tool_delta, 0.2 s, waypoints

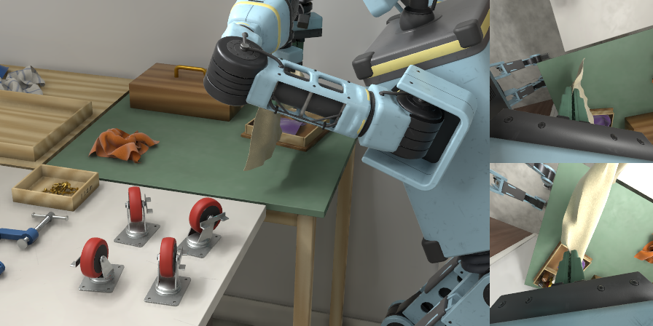R 122 642 1823, 0 100 0, -94 0 -34, 2. L 70 658 1659, -1 100 0, -70 -1 71, 2. Base. Camera 1748, 0 44 90, 100 -1 0

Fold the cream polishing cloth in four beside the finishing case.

R519475496500500502498 L484471497500499498498 B500500500
